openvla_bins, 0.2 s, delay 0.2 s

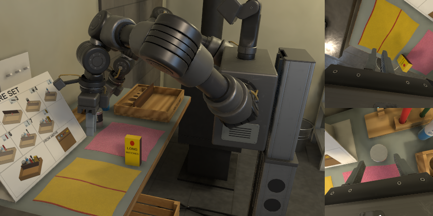R -255 -21 1331, -51 73 46, 27 -37 89, 74. L -199 61 880, -11 91 40, 4 -40 92, 14. Base. Camera 638, 3 -92 -40

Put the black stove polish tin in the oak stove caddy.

118 141 137 128 128 128 155 128 128 128 128 128 128 34 128 128 128
